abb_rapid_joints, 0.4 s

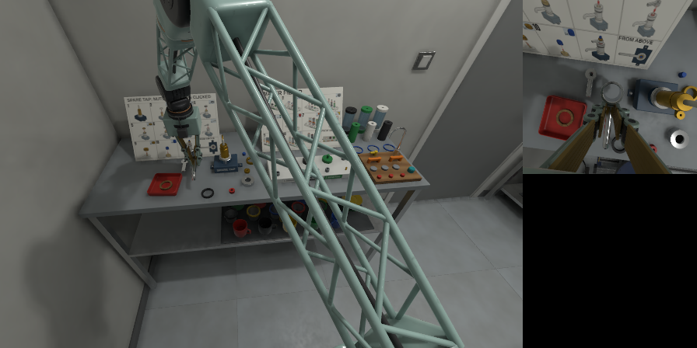R joints -27 49 84 -3 43 29, 852 412 91, 8 0 -100, 0 -100 0, 17. Torso joints 143. Camera 62 202 737, 72 -8 -69, -10 -99 0
MoveAbsJ [-27.3,49.5,83.9,-2.6,42.7,29.1], vmax, fine, tool0;
g_MoveTo 17.0;
Set_torso [142.9];

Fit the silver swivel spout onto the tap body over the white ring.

MoveAbsJ [-24.5,44.5,81.9,-1.2,51.9,25.2], vmax, fine, tool0;
g_MoveTo 0.7;
